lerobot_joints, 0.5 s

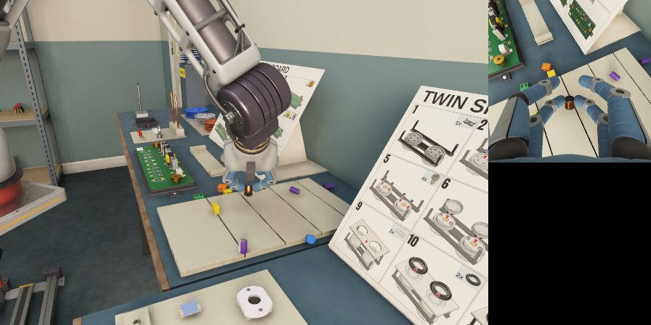R joints 83 40 103 48 59 -47, 517 -496 69, 61 24 -75, 35 -94 -2, 28, tips 18 -22 146, 18 22 146, -18 14 147, -18 -14 148. Torso joints 361. Base. Camera -45 -692 339, 87 32 -37, 35 -94 0
{"j1.pos": 83.4, "j2.pos": 40.3, "j3.pos": 103.4, "j4.pos": 47.6, "j5.pos": 59.4, "j6.pos": -46.9, "grip.pos": 22, "thumb_x.pos": 18.2, "thumb_y.pos": -22.0, "thumb_z.pos": 146.5, "index_x.pos": 18.4, "index_y.pos": 22.1, "index_z.pos": 146.1, "middle_x.pos": -18.4, "middle_y.pos": 13.8, "middle_z.pos": 147.1, "ring_x.pos": -18.4, "ring_y.pos": -14.2, "ring_z.pos": 147.7, "t1.pos": 360.6, "forward.pos": 0.0, "left.pos": 0.0, "turn_left.pos": 0.0}

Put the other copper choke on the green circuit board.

{"j1.pos": 98.4, "j2.pos": 48.6, "j3.pos": 116.9, "j4.pos": 84.7, "j5.pos": 75.6, "j6.pos": -71.2, "grip.pos": 23, "thumb_x.pos": 18.2, "thumb_y.pos": -22.2, "thumb_z.pos": 146.5, "index_x.pos": 18.4, "index_y.pos": 22.4, "index_z.pos": 146.2, "middle_x.pos": -18.4, "middle_y.pos": 3.9, "middle_z.pos": 143.7, "ring_x.pos": -18.4, "ring_y.pos": -3.9, "ring_z.pos": 144.2, "t1.pos": 360.6, "forward.pos": 0.0, "left.pos": 0.0, "turn_left.pos": 0.0}
